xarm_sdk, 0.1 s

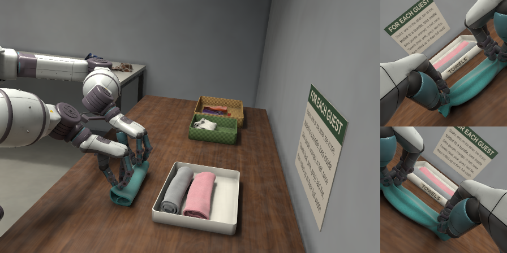R 794 -128 861, 26 -1 -96, 96 12 26, 0, tips 21 43 154, 29 62 154, 6 61 153. L 802 37 862, 26 -2 -97, -95 19 -26, 0, tips 22 -46 154, 30 -66 155, 6 -65 154. Base. Camera 1093 -1069 1402, -10 94 -33, 99 14 9
right.set_servo_cartesian([794.0, -127.6, 860.6, 164.9, 2.4, 96.3])
right.set_gripper_position(0)
right.move_thumb(20.8, 42.5, 154.0)
right.move_index(29.4, 61.8, 154.5)
right.move_middle(5.8, 61.4, 153.2)
left.set_servo_cartesian([801.9, 37.3, 862.2, -165.0, 2.0, -100.9])
left.set_gripper_position(0)
left.move_thumb(21.6, -45.8, 153.6)
left.move_index(30.1, -65.5, 155.5)
left.move_middle(6.1, -64.6, 153.7)
base.move(0.0, 0.0, 0.0)

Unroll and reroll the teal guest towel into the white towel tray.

right.set_servo_cartesian([779.9, -126.7, 851.9, 165.4, 2.6, 96.3])
right.move_thumb(22.7, 60.4, 148.4)
right.move_index(29.0, 53.0, 150.9)
right.move_middle(6.0, 59.6, 152.3)
left.set_servo_cartesian([787.6, 38.8, 852.1, -165.5, 2.2, -101.0])
left.set_gripper_position(3)
left.move_thumb(22.7, -61.8, 148.4)
left.move_index(29.2, -53.1, 150.6)
left.move_middle(5.6, -61.3, 152.3)
base.move(0.0, -0.1, 0.0)
